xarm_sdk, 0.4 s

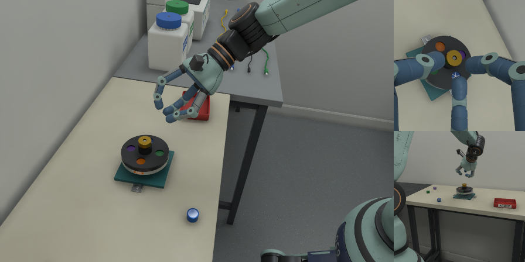R 510 -80 168, 61 47 -64, 63 -77 4, 22, tips 0 -26 143, 14 8 141, -14 8 141. Camera 392 411 547, 7 -76 -65, -98 -16 8
arm.set_servo_cartesian([510.1, -80.3, 168.3, 176.8, -49.9, 41.9])
arm.set_gripper_position(133)
arm.move_thumb(0.0, -25.7, 143.3)
arm.move_index(13.7, 8.0, 141.2)
arm.move_middle(-13.7, 8.0, 141.2)

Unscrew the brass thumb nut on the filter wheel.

arm.set_servo_cartesian([541.1, -72.7, 162.0, 179.8, -45.3, 36.5])
arm.set_gripper_position(284)
arm.move_thumb(0.0, -31.7, 146.3)
arm.move_index(27.7, 16.0, 146.2)
arm.move_middle(-27.7, 15.9, 146.2)
